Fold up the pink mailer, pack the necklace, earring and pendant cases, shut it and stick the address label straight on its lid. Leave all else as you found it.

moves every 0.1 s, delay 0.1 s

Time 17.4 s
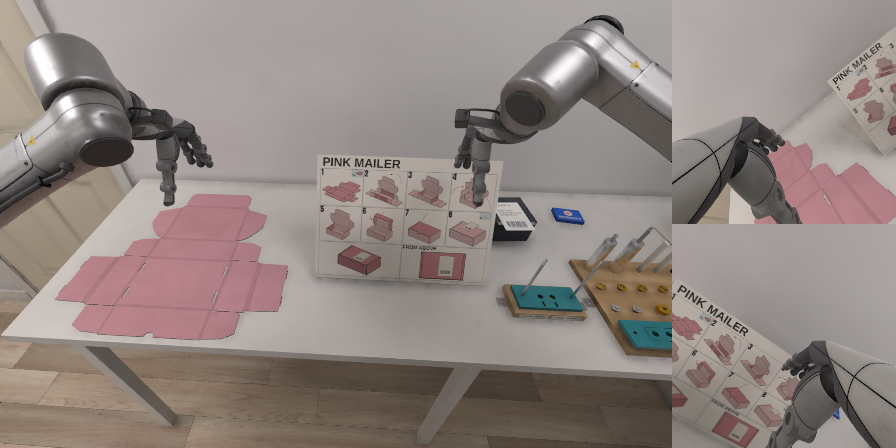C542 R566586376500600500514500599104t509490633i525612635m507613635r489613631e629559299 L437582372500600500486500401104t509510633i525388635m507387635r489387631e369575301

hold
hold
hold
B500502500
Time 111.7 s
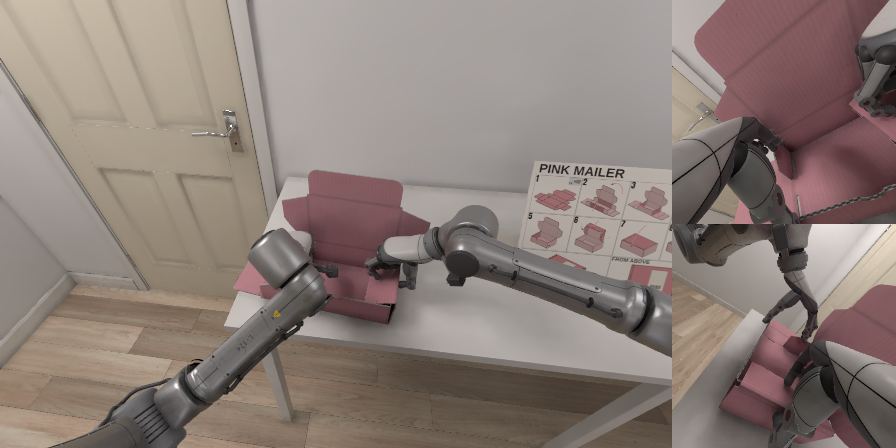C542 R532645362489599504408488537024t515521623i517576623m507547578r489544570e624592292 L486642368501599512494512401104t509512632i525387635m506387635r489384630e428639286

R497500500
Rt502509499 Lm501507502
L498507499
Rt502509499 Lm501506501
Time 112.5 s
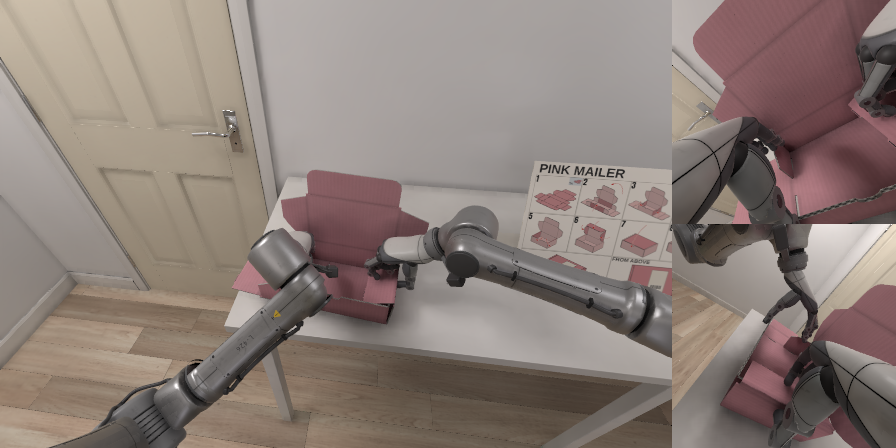C542 R532645362489599504408488537021t515524622i517576624m507547578r489544570e624592292 L486642368501599512494512401104t509511632i525387635m507387634r489384630e428639286

Ri500499499
Lm500505502
Lt500499500
R498500500499500499500t501506498i500499500 Lm500505502
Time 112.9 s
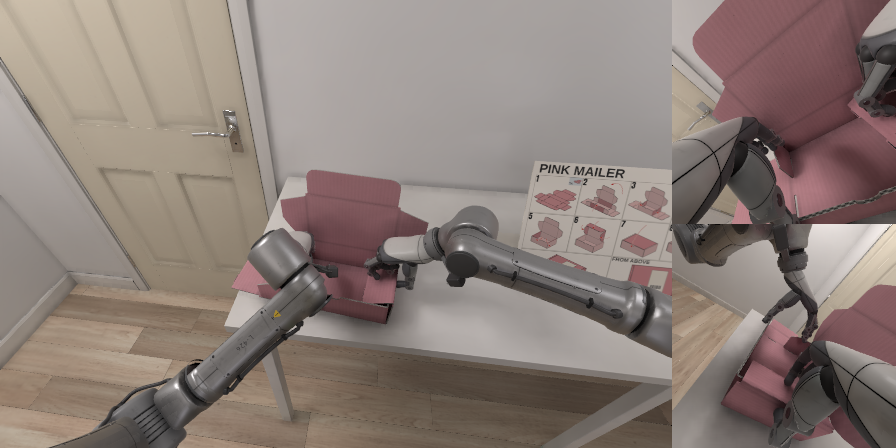C542 R532645362489599505408488537019t516526622i517576623m507547578r489544570e624592292 L486642368501599512494512401104t508513632i525387635m507386634r489384630e428639286

R499500499498500496500 Lt500498500
R500501499498501494500i500498500 Lm500504502
R499501500498501495500 Lt500498501
R499500500499500496500t501503499 L499505500t500498501
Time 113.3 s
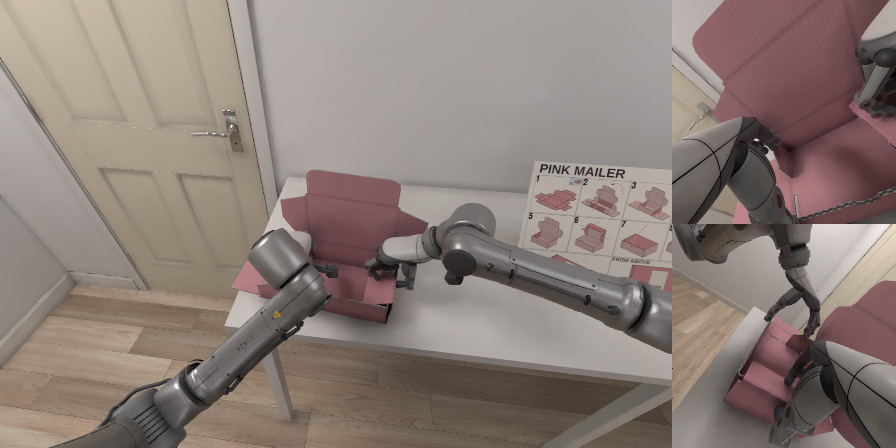C542 R533645361493600502408493538018t516528622i517577623m507547578r489544570e623591293 L486642368501599512494512401104t509512632i525387635m506386634r489384630e428639286

R499500500 L500503501
Rt500502500 L501501502t500497501
Ri500498500 L501499503m500502501
Rt500501500 L501498502
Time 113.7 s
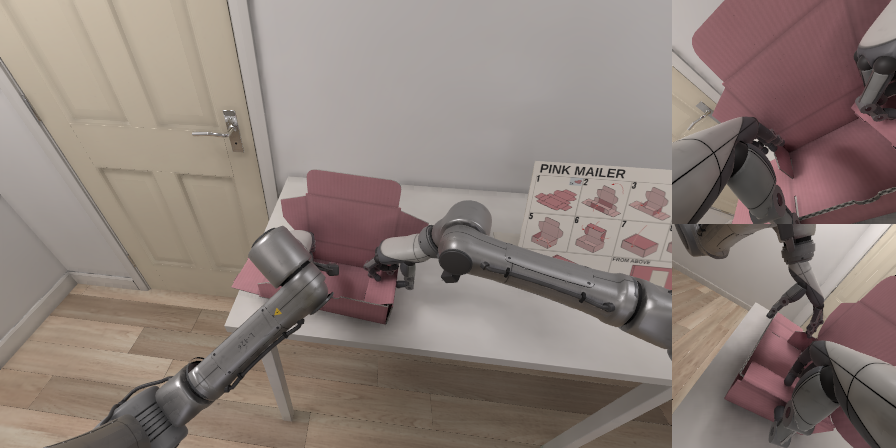C542 R533646361497600501407496538018t516528622i517576623m507547578r489544570e623590294 L486641369501599511494511401104t509511632i525387635m506388635r489384630e429639286

Lm501500500
Rt500501500 L500499500m501499500
Rt500501500
Rt500499500 Lt500498500m500499500
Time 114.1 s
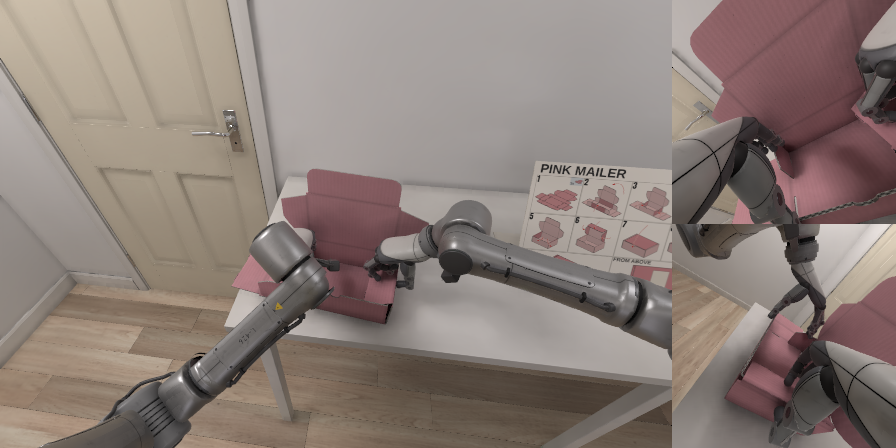C542 R533645361497600501408496538018t516527622i517576623m507547578r489544570e623590294 L487641369501600509494509401104t509511633i525387635m507386635r489384630e430638287

hold
R500499499501500503500 Lt500498500m500501500
R501496498504500511500 Lt500497501
R502494498507500518500 Lm500501500
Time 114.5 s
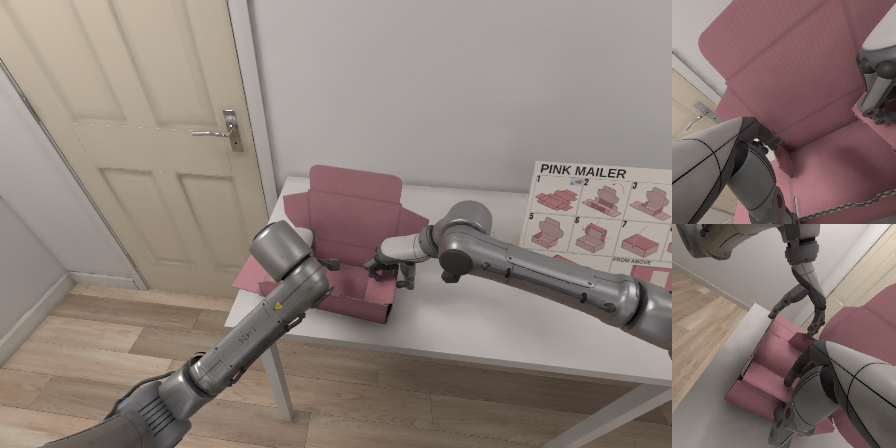C542 R533645361495600502408495538019t516526622i517575623m507547578r489544570e623590293 L487641369501600509494509401104t509510632i525387635m507385635r489384630e430638287

R503493498508500520500 Lt500496501
R502493498507500517500 Lm500502500
R501496499504500509500 Lm500503500
Rt500501500
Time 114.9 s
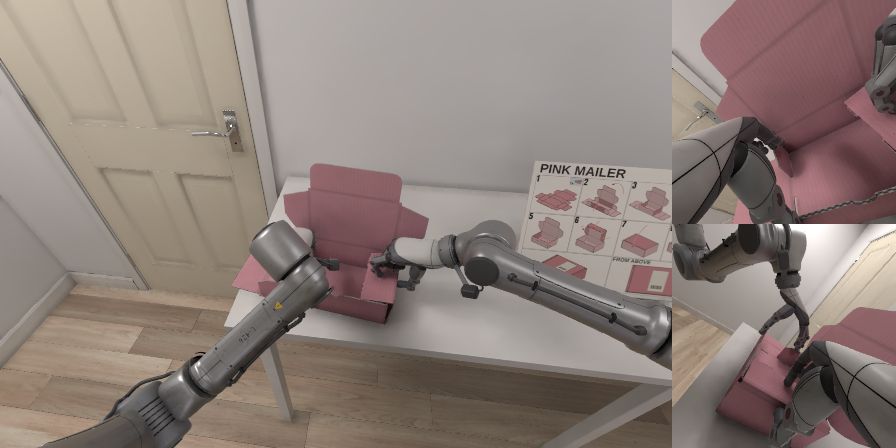C542 R532642361469594512413467536020t515525622i517575623m507547578r489544570e629595283 L486641369501600509494509401104t509508633i525387635m507383634r489384630e430638288

hold
Ri500501500 Lt500498501m500504501
Lt500497501
hold
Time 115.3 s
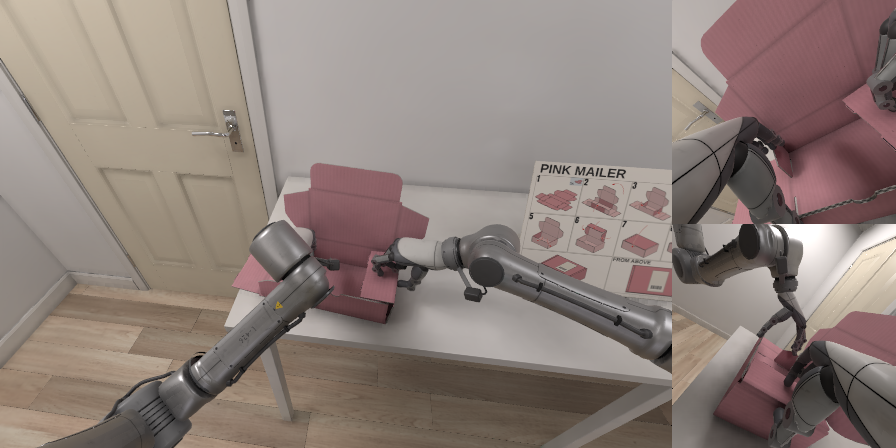C542 R533642361467594513413465535020t515525622i517575623m507547578r489544570e629596282 L487641369501600509494509401104t509508633i525387635m507384634r489384630e430638288

Rt500501500
Rt500500501 Lt500498500
R499499498t500499500
R499499497t500499500 Lt500499500m500504501
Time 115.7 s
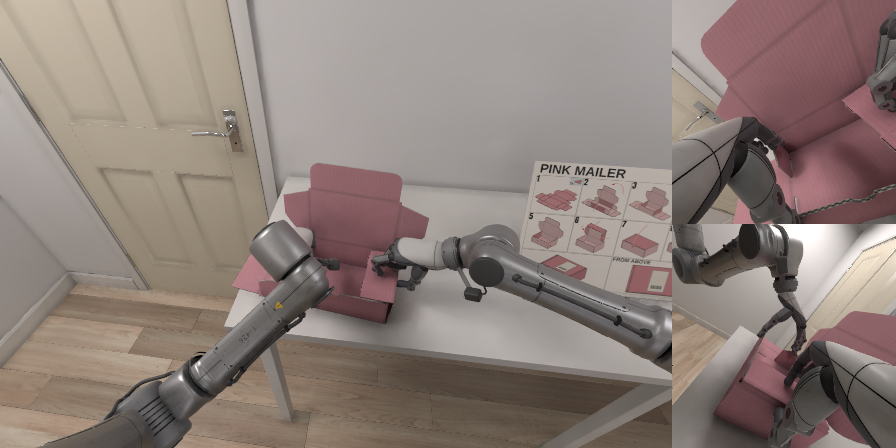C542 R533642361467594513413465535020t515525623i517576623m507547578r489544570e629596282 L487641369501600509494509401104t509507633i525387635m507385634r489384630e430638288

Rt500500499
hold
Rt500501500
hold
Lt500498500
hold
Lt500497501
hold
Lm499504501
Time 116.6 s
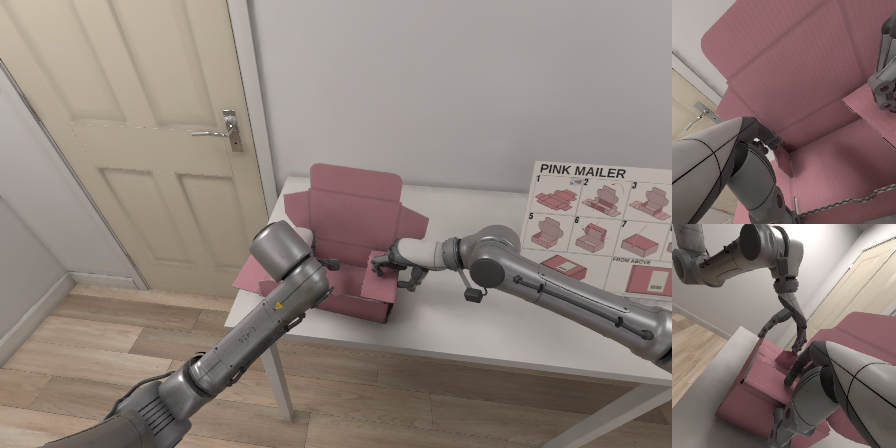C542 R533642360467594513413465535020t515525622i517576623m507547578r489544570e630596282 L487641369501600509494509401104t509507633i525387635m507385634r489384630e430638288

Lt500497501
hold
hold
hold
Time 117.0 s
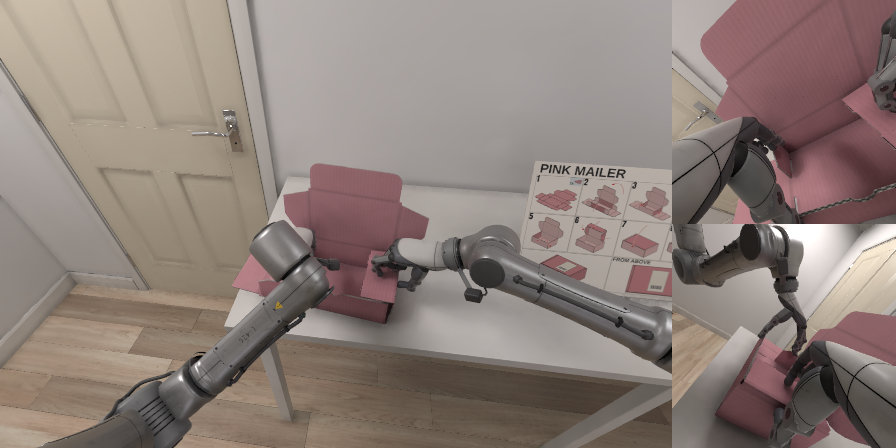C542 R533642361467594513413465535020t515525622i517576623m507547578r489544570e630596282 L486641369501600509494509401104t509507634i525387635m506385634r489384630e430638288

Lt500498500m501503501
Lt500499500
hold
hold
Lt500499500
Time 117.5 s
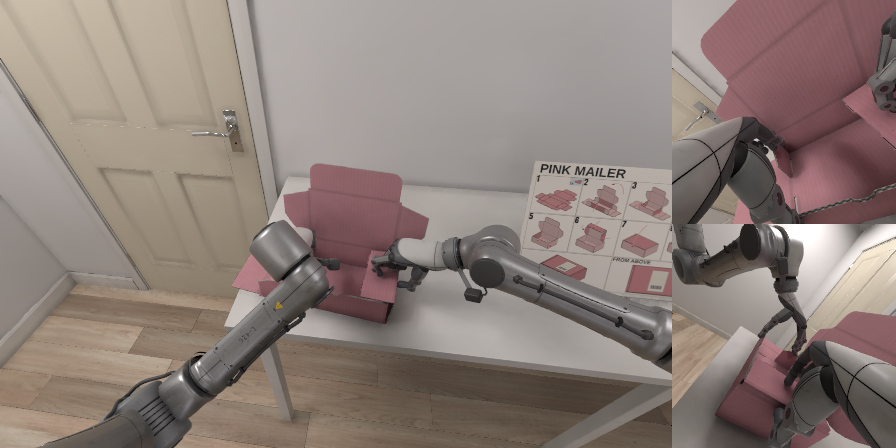C542 R533642361467594513413465535020t515525622i517576623m507547578r489544570e629596282 L487641369501600509494509401104t509507633i525387635m506386634r489384630e430638288

Ri499499501
Lm500502501
Ri500499500
hold
hold
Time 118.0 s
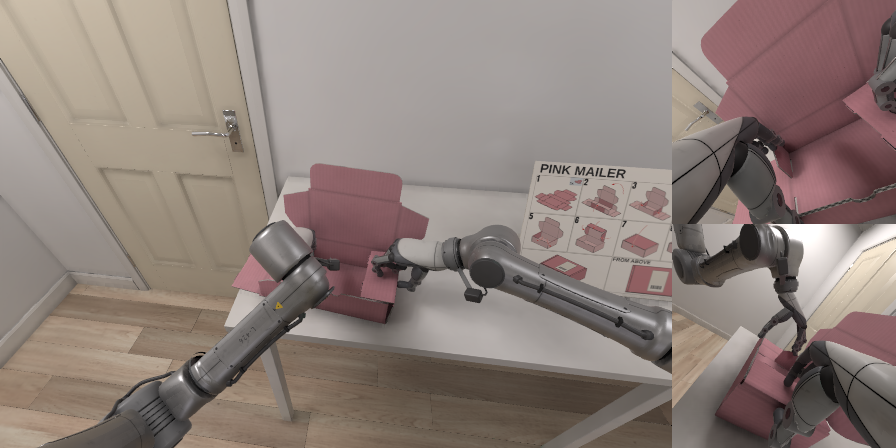C542 R533642361467594513413465535020t515525622i517575624m507547578r489544570e630596282 L487641369501600509494509401104t509507633i525387635m506386635r489384630e430638288

Lm501501500
hold
hold
Lt500498500
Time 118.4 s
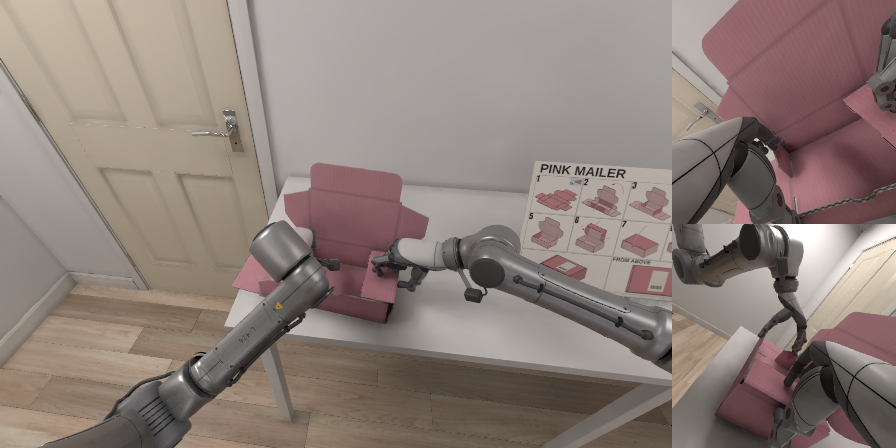C542 R533642361467594513413465535020t515525622i517575623m507547578r489544570e629596282 L487641369501600509494509401104t509507633i525387635m507385634r489384630e430638288

hold
Rt500501499
Ri499500499 Lt500498501m500502501
Lt500497501
Lm499502500
Lt501496501
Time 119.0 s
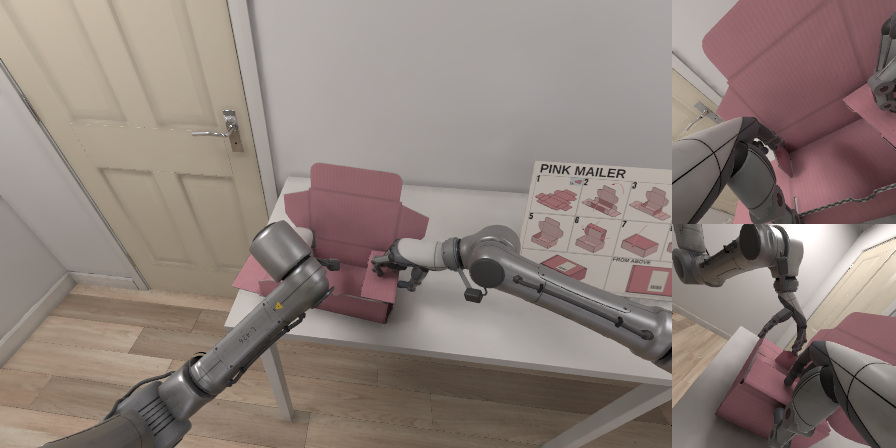C542 R533642361467594513413465535020t515525622i517576623m507547578r489544570e629596282 L487641369501600509494509401104t509507633i525387635m507385634r489384630e430638288

Rt500501500
Lm500502501
Ri499500501
Rt500502501
hold
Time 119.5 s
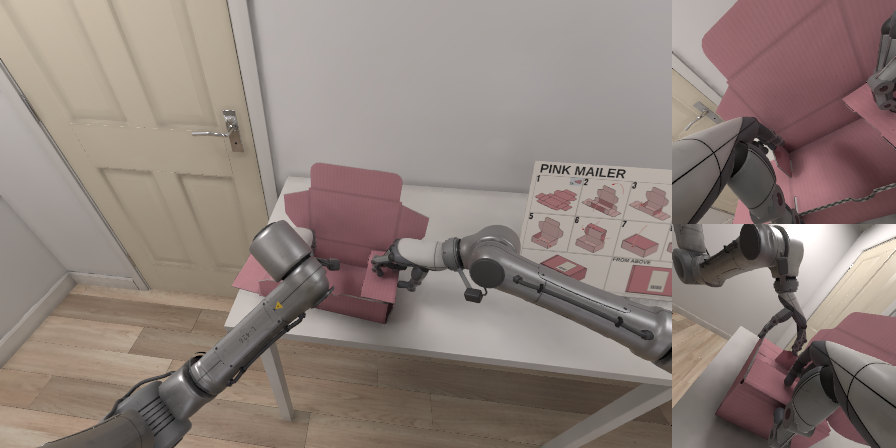C542 R533642361467594513413465535020t515525622i517576623m507547578r489544570e629596282 L486641369501600509494509401104t509506633i525387635m506384634r489384630e430638288

hold
Rt500501500
hold
Ri500499500 Lm500503501
Rt500500499
Ri500499499
Lt500497501m501503501
hold
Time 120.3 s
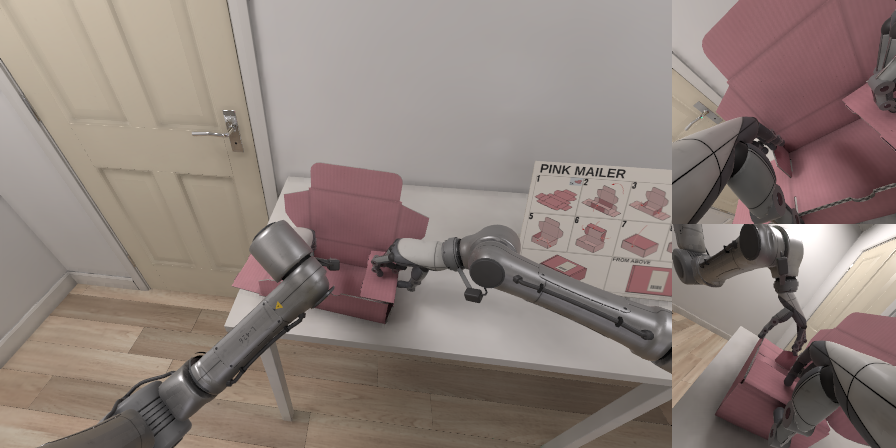C542 R533642361467594513413465535020t516525622i517576624m507547578r489544570e630596282 L487641369501600509494509401104t509506634i525387635m506384634r489384630e430638288

hold
Lt500498500
Lm500503500
Rt500500501 Lt500499500
hold
Lm500503501
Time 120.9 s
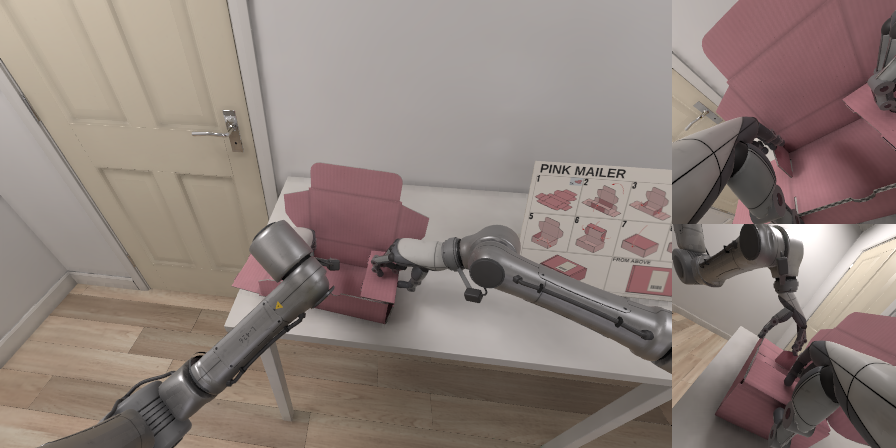C542 R533642361467594513413465535020t515525622i517576623m507547578r489544570e629596282 L487641369501600509494509401104t509507633i525387635m507385634r489384630e430638288

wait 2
Ri500500501
Lm499504501
hold
Rt500501499
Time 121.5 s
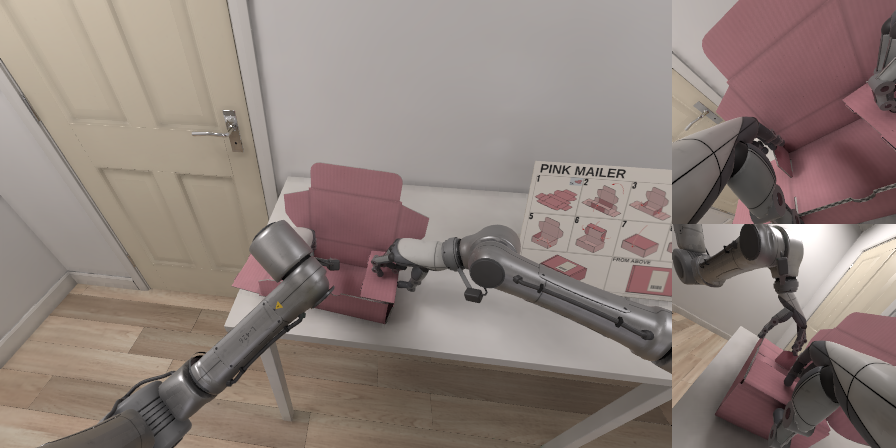C542 R533642361467594513413465535020t515525623i517576624m507547578r489544570e630596282 L487641369501600509494509401104t509507633i525387635m506385634r489384630e430638288

hold
Lm500503501
Lt500499500
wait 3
Ri500500499 Lm501503500
Lt500498500
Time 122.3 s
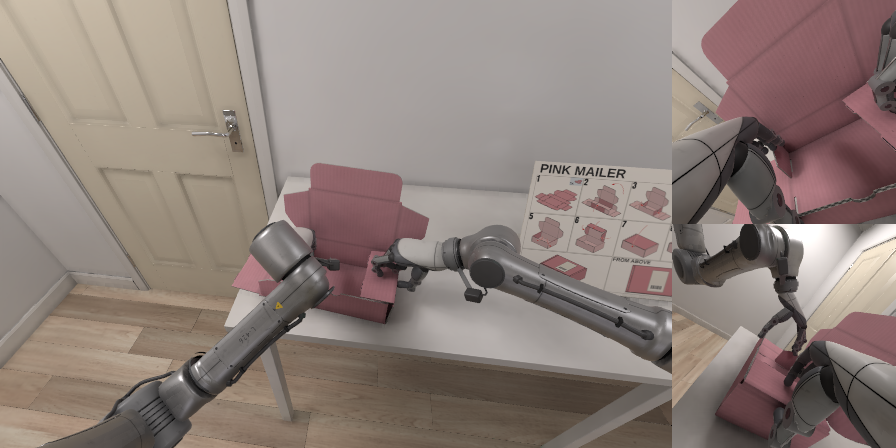C542 R533642361467594513413465535020t516525622i517576624m507547578r489544570e630596282 L487641369501600509494509401104t509507633i525387635m506385634r489384630e430638288

hold
Lt500498501
Lt500497501
hold
hold
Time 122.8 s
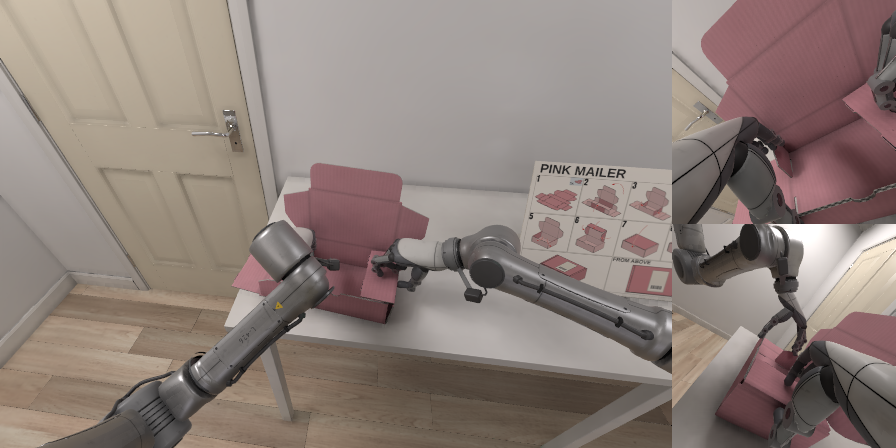C542 R533642360467594513413465535020t516525622i517576623m507547578r489544570e630596282 L486641369501600509494509401104t509506633i525387635m507385634r489384630e430638288

Ri500500501 Lm500503501
hold
Rt500500501
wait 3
Rt500500499
Ri500499500
Lm499502502
hold
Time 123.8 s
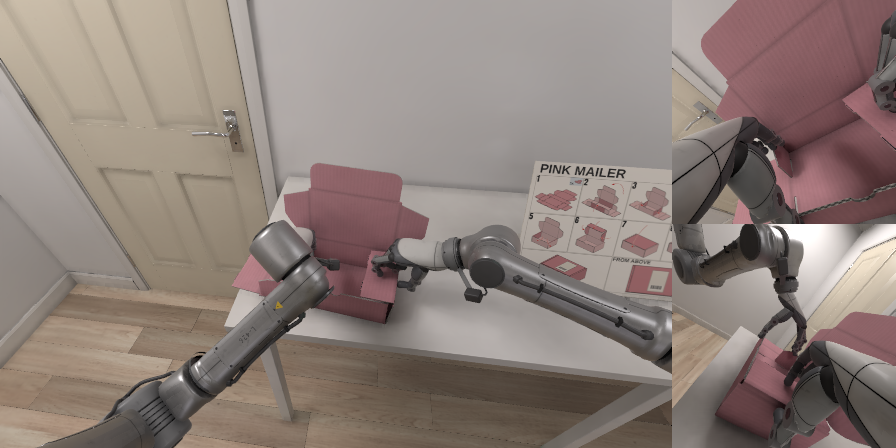C542 R533642361467594513413465535020t515525622i517576623m507547578r489544570e630596282 L487641369501600509494509401104t509506633i525387635m507385634r489384630e430638288

Lm499502501
Lm500499499
hold
Lm501498499
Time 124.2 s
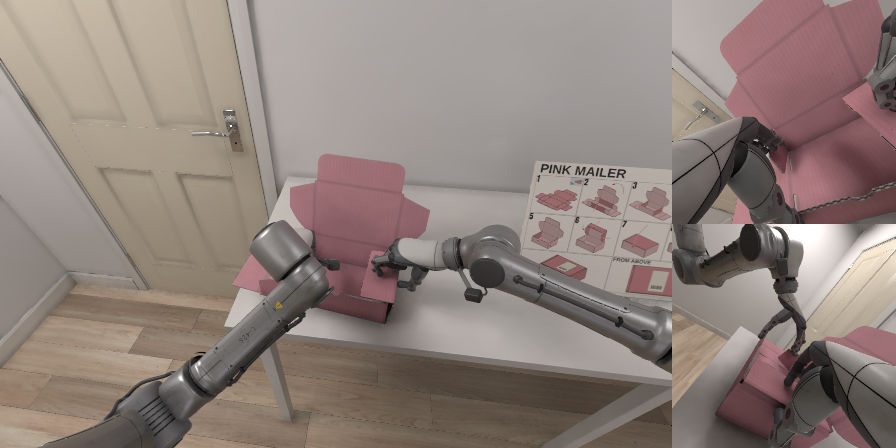C542 R533642360467594513413465535020t515525622i517575623m507547578r489544570e630596282 L486641369501600508494508401102t509505634i525387635m506387635r489384630e430638287

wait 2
Ri499500500
L500500500499500500500t500496501i501500500m500502501r500502501
L501503502498500500500t500500499i500496498m500499499r500499499
L501505503497500500500t500502498i500495497m500497498r500497498
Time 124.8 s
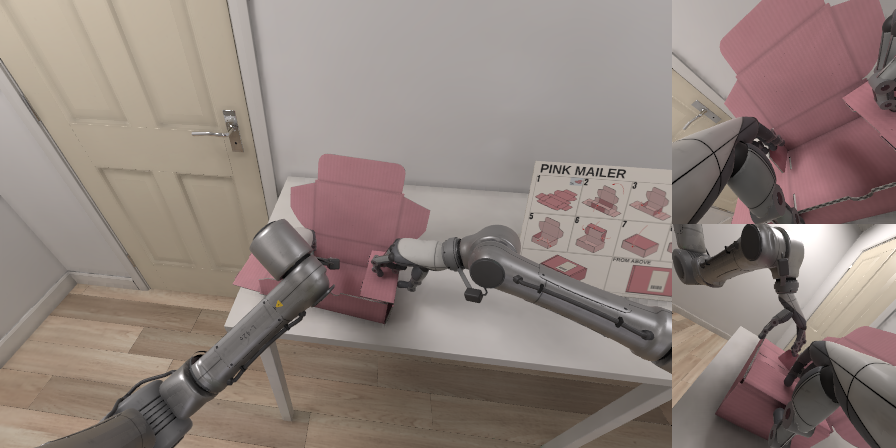C542 R533642360467594513413465535020t515525622i517576623m507547578r489544570e630596282 L487641369501600507494507400101t510504634i525388635m507386635r489385631e430638288

R498499500501501501500 L500507501t500503498r500496498
R496499501501501502500i500500499 L500506500t500503499i500495497
R494499501
R494499501 L499500499t500501500
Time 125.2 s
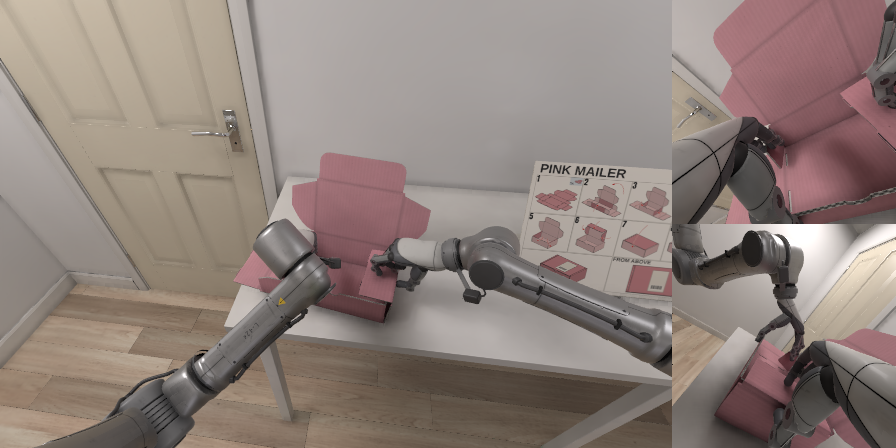C542 R532642361465593514414463536021t515524622i517576623m507547578r489544570e629597281 L487644370501600505494505400104t509508632i524387635m507382633r488381628e431638288

R495499501i500501501m500501502r500500502
R495499500t500503500i500498500r500500501
Rt500506499i500495499m500500498r500500498
Rt500507499i501494499
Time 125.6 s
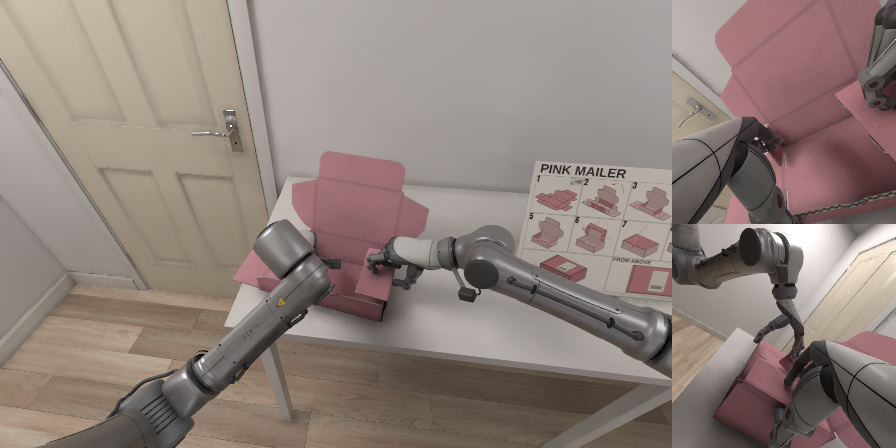C542 R530642362466593514414463536021t515525622i517576623m507547580r489544571e628597283 L487644370501600505494505400104t509509632i524387635m507382633r488381628e431638288

Rt500505499i500496499m500500496r500500497
Ri500497500m500500497r500500497
Ri500499501m500500497r500500497
Rt500502500m500500497r500500497 Lt500501500
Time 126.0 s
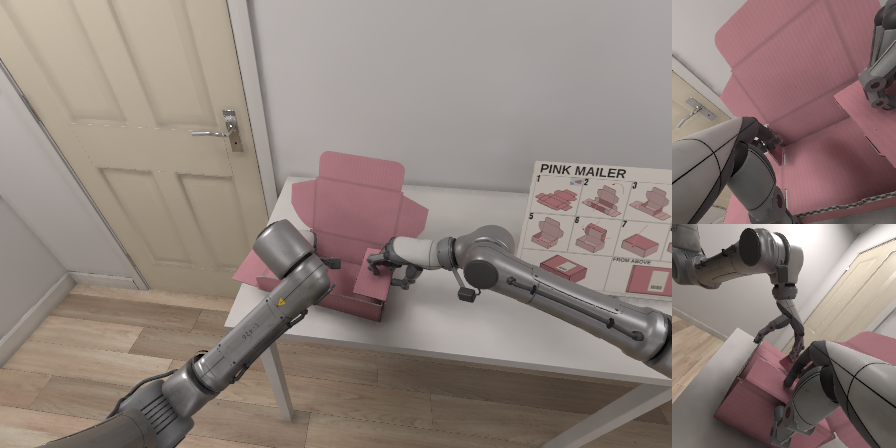C542 R530642362465593514414463536017t516527622i518573622m507547575r489544567e628597283 L487644370501600505494505400104t509509632i524387635m507382633r488381628e431638288

Rt500501500m500500499r500501499
Ri500501500m500500501r500500501 Lt500503499
Rm500500502r500500502 Lt499505499
Ri500499500m500500503r500500503 Lt499505499
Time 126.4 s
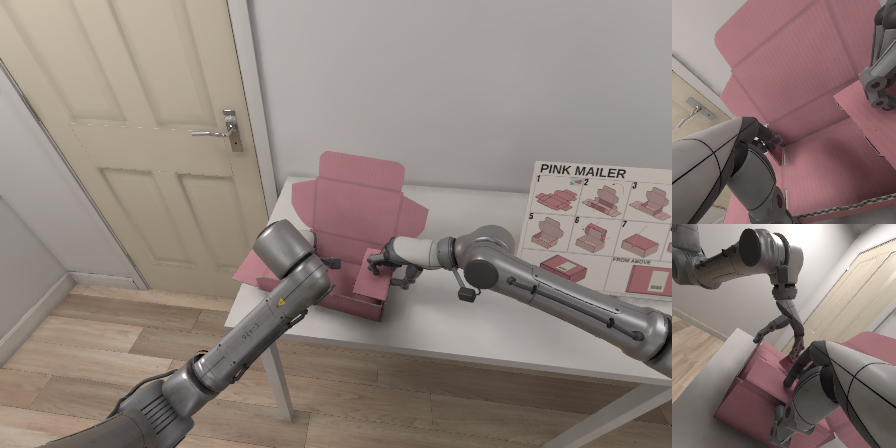C542 R530642362465593514414463536016t516528622i518573623m507547574r489544566e628597283 L487644370501600505494505400104t509511631i524387635m507382633r488381628e431638288

Ri500500501m500500503r500500502 L499499499
Rr500500502 L499499498
Rm500500502
Rr500500501 L499499499
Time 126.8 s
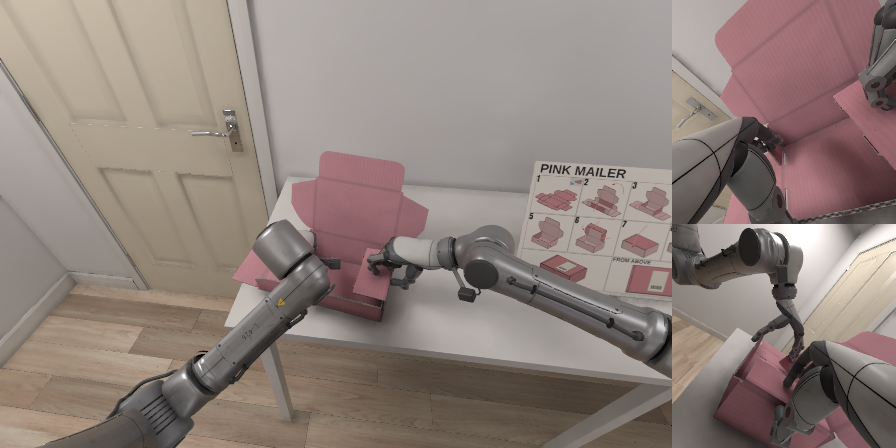C542 R530642362465593514414463536016t516528622i518573623m507547577r489544569e628597283 L487644370501600505494505400104t508515631i524387635m507382633r488381628e431638288

hold
Rm500500501r500499501
hold
L499494499
L499487498
L499481498
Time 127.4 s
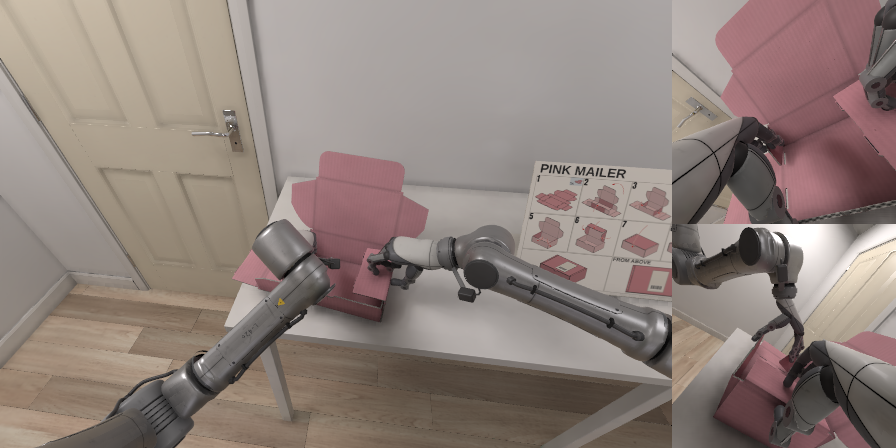C542 R530642362465593514414463536016t516528622i518573623m507547579r489543570e628597283 L487642370501600505494505400104t508515631i524387635m507382633r488381628e431638289

L499478499
Rt500498500i500502500 L500483500e501493512
L500492500
hold
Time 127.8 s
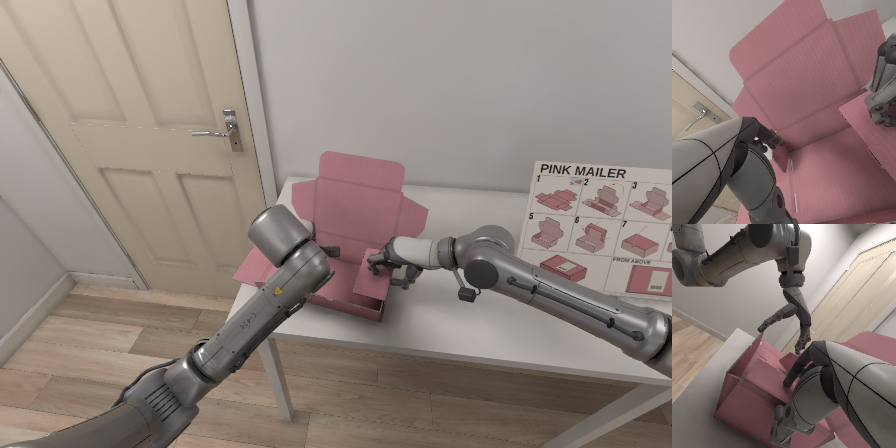C542 R530642362465593514414463536017t516528622i518574623m507547579r489543570e628597283 L487635370501600505494505400104t508515631i524387635m507382633r488381628e432636292

Rt500499500i499502500m500500501r500500502
L499499499t500499501i501495498m500501501r500502501
Ri499502501m500500501 L497501500499501500500t500502498i501492496m500497499r500498499
L495504502499503500500t499506496i500490494m500494496r500494496
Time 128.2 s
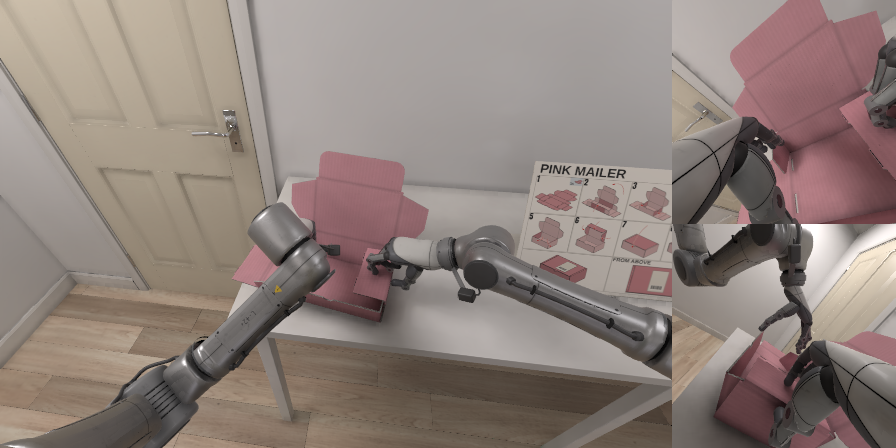C542 R530642361465593514414463536019t516526622i517576623m507547579r489543571e628597283 L487635370501600505494505400104t508515631i524387634m507383633r488381629e431636293

L494505503499504499500t499510495i500489493m500490493r500493495
L493505503499504499500t498512495i500488491m500490492r500493494
L493506503499504500500t499511493i500489491m500489492r500493494
L494506503499504500500t499509492i500490491m500491492r500489491
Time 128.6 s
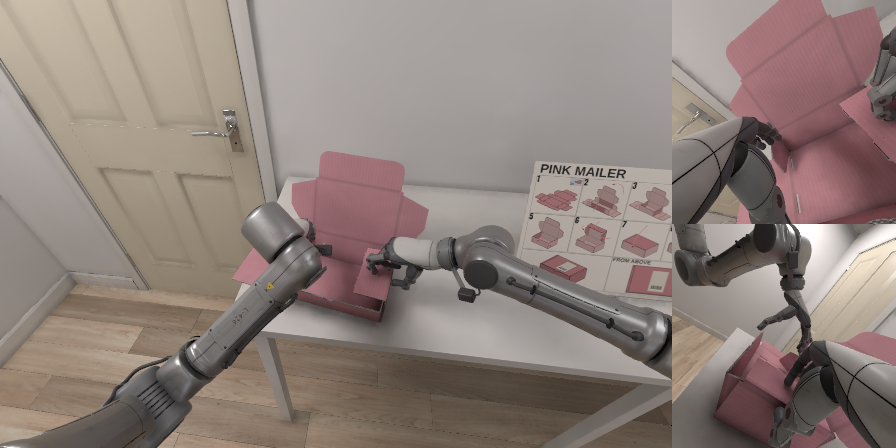C542 R530642361465593514414463536020t516526622i517577624m507547580r489543572e628597283 L485637371501600503489503401104t507524626i525375627m507373626r488375624e429635292

L494506503499504500500m500494495
L494506503499504500500
L495508501501503500500
L498511499503501499500t500499501
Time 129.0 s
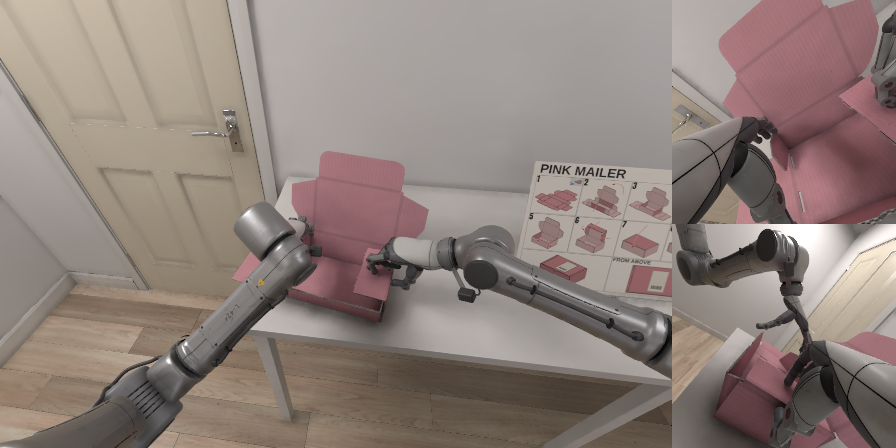C542 R530642361465593514414463536020t516526622i517577624m507547580r489543572e628597282 L482641373501600501482502402104t506533619i525365618m507364619r488364615e424635291

L499509499t500498503i500501501m500501501r500503503
L500505499502500500500t499495503i500502501r500505505
Lt499488506i500506503m500506503r500505505
L499501500500500500500t498480509i500511505m500509504r500504503
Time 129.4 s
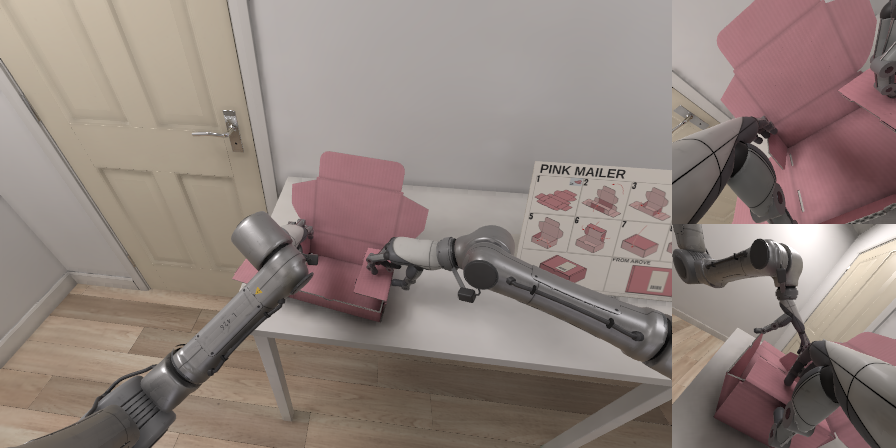C542 R530642362466593514414463536020t516526622i517577624m507547580r489543572e628597283 L482644373502600506482506402104t506531621i525366619m507363618r488366617e424636289

Ri500499499 Lt499488506i500506503m500507503
L499501499500500499500t499496502i500499500m500504502
L499501499t498505497i500494498m500501501
L499500500500500500500t498505497
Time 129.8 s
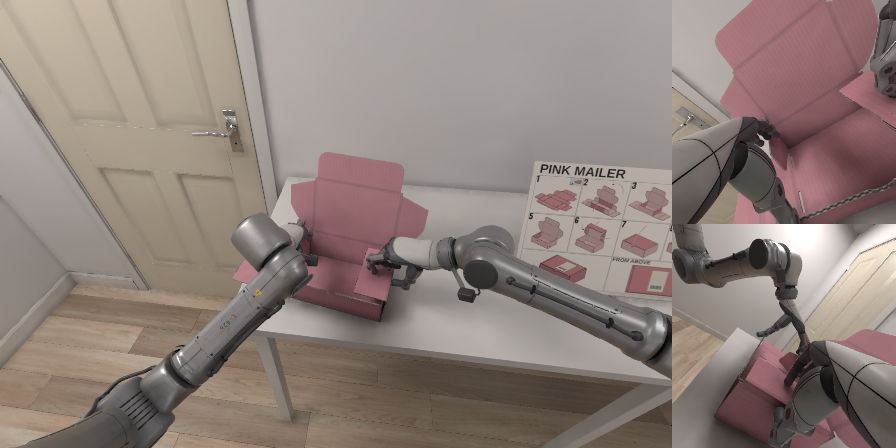C542 R530642362465593514414463536020t516525622i517576623m507547580r489543572e628597283 L481643373502600506482507402104t508520627i525373623m507366620r488370620e423636288

L499499501t498503498
Rt500500501 L500498502t499501500
Lt499500500r500501501
Ri500500501 Lt499500500
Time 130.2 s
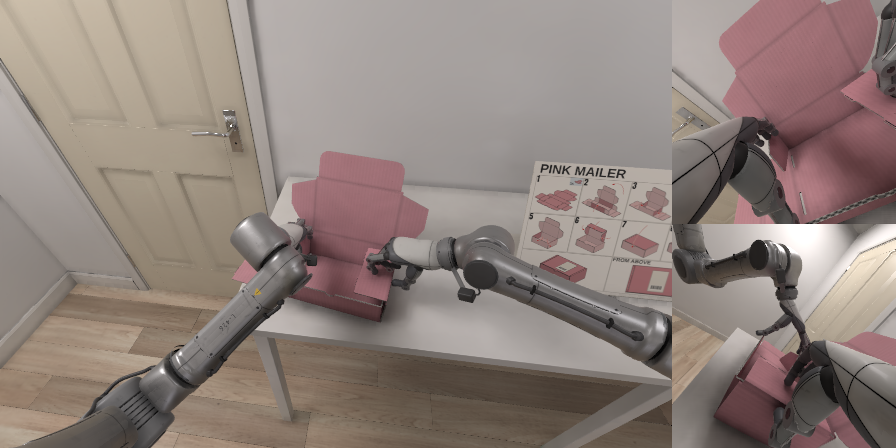C542 R530642362466593514414463536020t516525622i517576623m507547580r489543572e628597283 L481643374502600507482507402104t507526624i525369621m507366620r488370620e423636289

Lt499500500
Lt499500501
Lt499499501i500501500m500501501
Lt499498501m500502501
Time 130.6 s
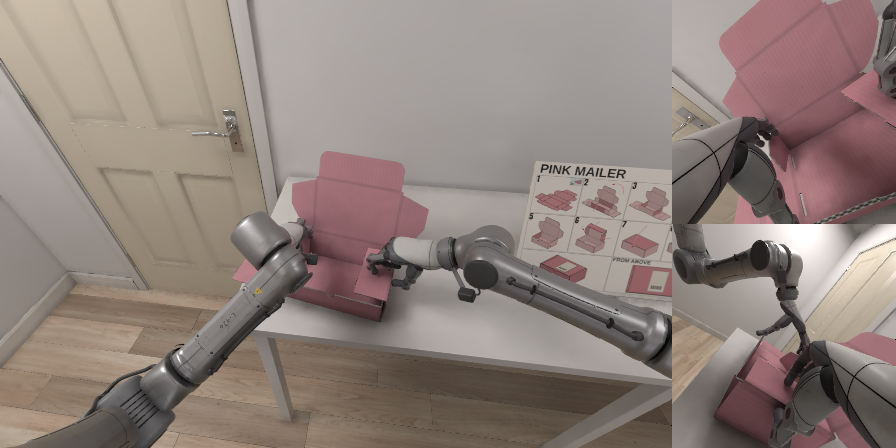C542 R530642362465593514414463536021t515525623i517576624m507547580r489543572e628597283 L481643374502600506482507402104t507526625i525369621m507367620r489371621e423636289

Rt500501499 Lt499497501i500502501
Lt499500500i500500501m500501501
L500502499t499500500i500499500
L500503499t499501499i500499500
L499504499t499499501i500503502m500504503r500503502
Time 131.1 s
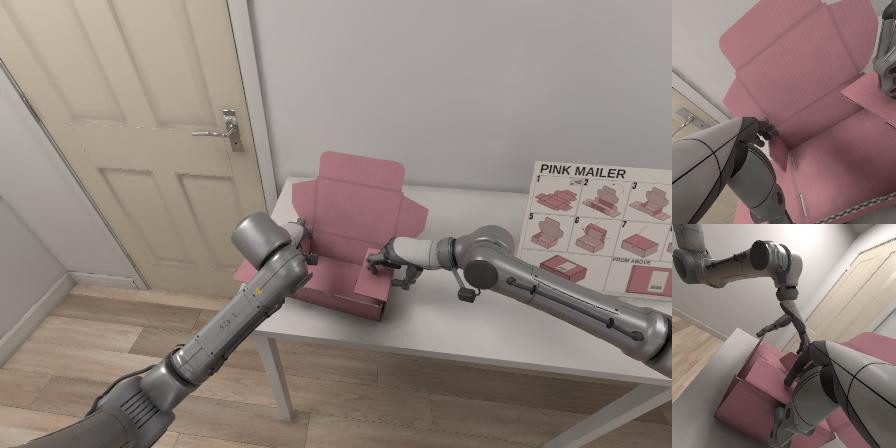C542 R530642362465593514414463536020t516525622i517576624m507547580r489543572e628597283 L481643374502600507482507402104t507522627i525369622m507366620r489371621e423636289

Ri500499500 L499504500t499496502i500505503m500506504r500504503
Lt499494503i500505503
Lt499494502m500507504
Lt499495502
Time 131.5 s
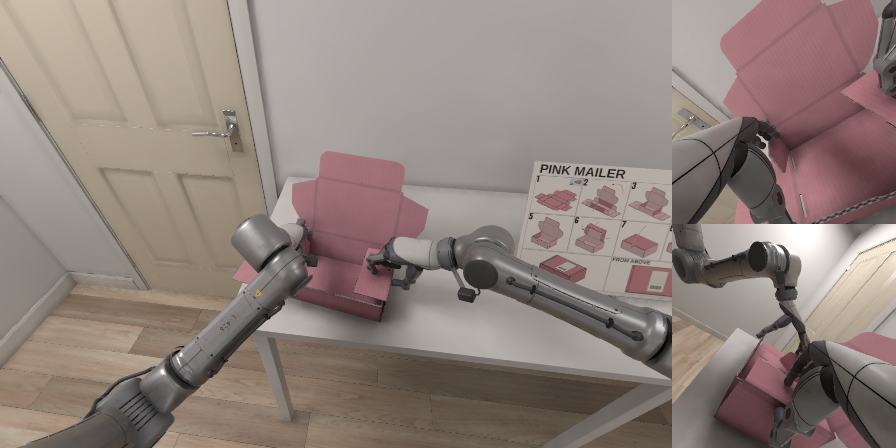C542 R530642362465593514414463536020t516525622i517576624m507547580r489543572e628597283 L481643375503600508482509402104t507521628i525374625m506367621r489375624e423636288

Lt499495502i500501501
Ri500499499 Lt498495502i500502501
Lt498494502m500507504
Lt498494502i500502501
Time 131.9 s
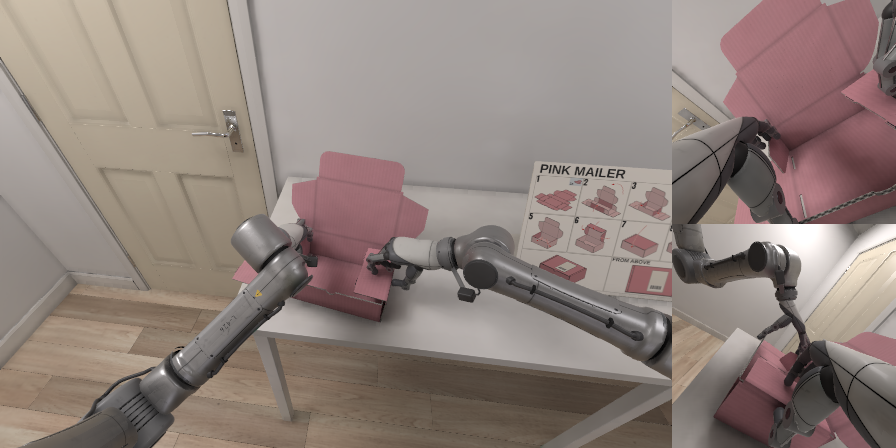C542 R530642362465593514414463536020t516525622i517576623m507547580r489543572e628597283 L481643375503600509482509402104t508517630i525376626m506367622r489375624e423636288

Rt500500501 Lt498493502i500502501m500508504
Lt498493502i500502501
Lt498493501i500502500
Lt498494501i500502500m500508503
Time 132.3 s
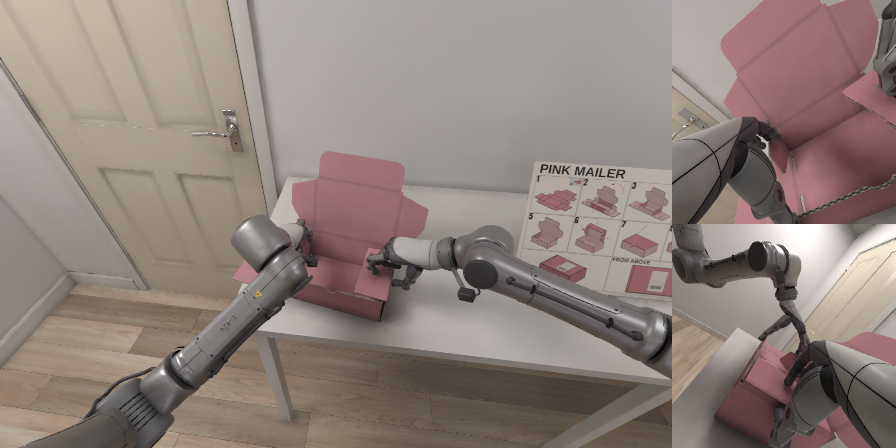C542 R530642362466593514414463536020t515525623i517576623m507547580r489543572e628597283 L481643375503600509482509402104t509511632i525378627m506367622r489375624e423636288

Ri500500501 Lt497494501i500502501m500509504
Lt497493501i500503501
Lt497492501m500509504
Rt500500499 Lt497491501i500503501
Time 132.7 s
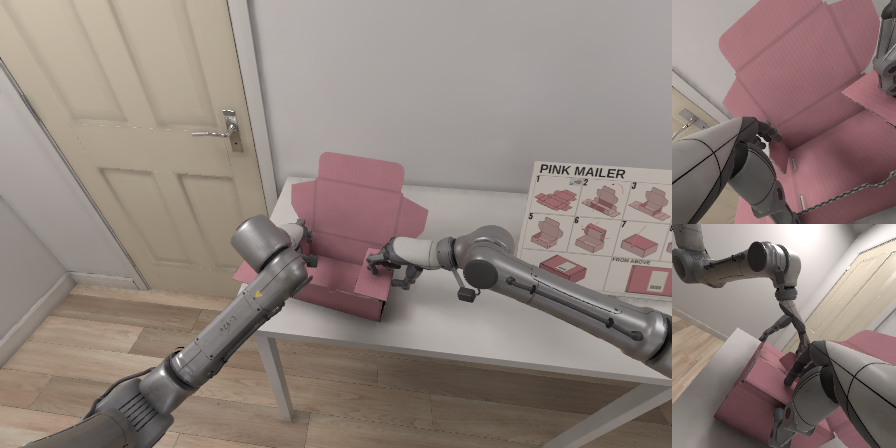C542 R530642362466593514414463536020t515525623i517576624m507547580r489543572e628597283 L481643375503600509482509402104t509509633i524381628m506369622r489375624e423637288

Ri499501500 Lt498486501i500507504m501513507r500502501
Lt498485501i500507504m501513507r500505503
Lt498485501i500506503m500513506
L500505499t498487501i500505502m500511505r500504503
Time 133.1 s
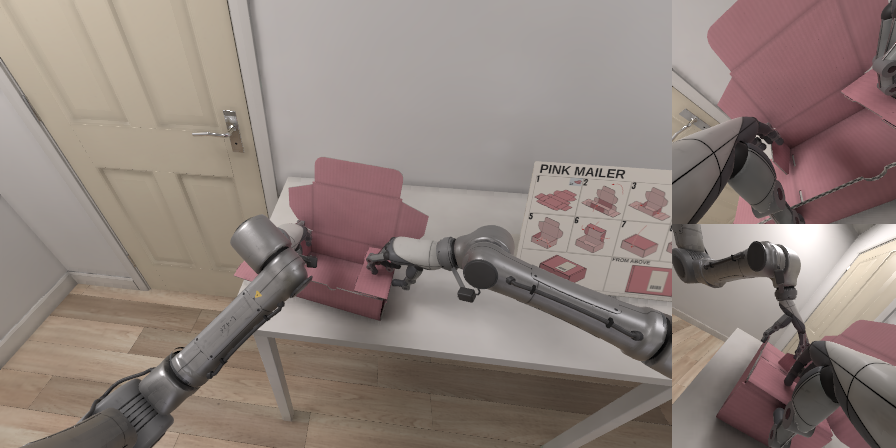C542 R530642362466593514414463536021t515525622i517577624m507547580r489543572e628597283 L481643375503600509482509402102t510500633i524388631m507375627r489378626e423637288

Rt500501500 Lt497488500i500505501m500509503
Ri500499500 Lt498483501i500511504m500515507r500503502
Lt498491502i500505504m500514507r500506503
Lt498498502i500499503m500512507r500508503
